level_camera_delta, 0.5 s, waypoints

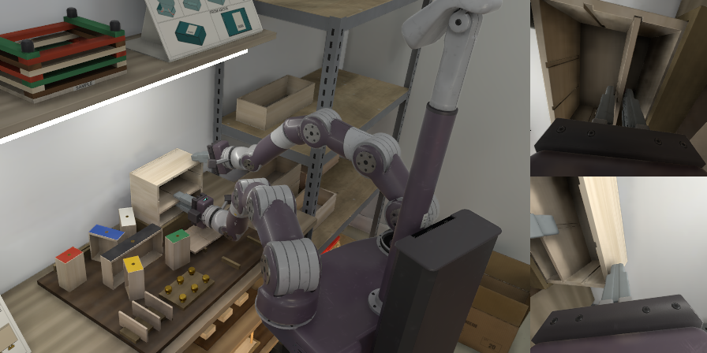R -152 812 1456, -81 32 49, -27 -95 16, 0. L -199 929 1383, -82 -1 57, -1 100 1, 18. Base. Camera 1042, 4 51 86, 100 -8 0

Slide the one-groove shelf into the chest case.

R502490499499500499500 L540481459494523496512 B500500500
